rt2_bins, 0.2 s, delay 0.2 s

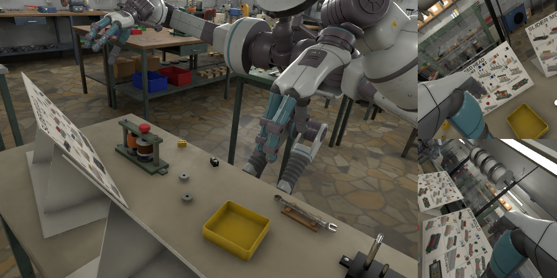R 683 -331 310, 60 0 -80, 68 54 50, 119, tips 21 -14 152, 30 130 154, 6 130 154. L 696 331 279, 0 0 -100, -100 0 0, 119, tips 22 14 152, 30 -130 154, 6 -130 154. Base. Camera 1152 532 514, -67 -57 -47, -67 74 7

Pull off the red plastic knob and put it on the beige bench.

0 113 131 116 132 156 115 0 128 128 128 128 128 128 128 128 128 128 128 128 128 128 128 0 128 128 128 128 128 128 128 128 128 128 128 128
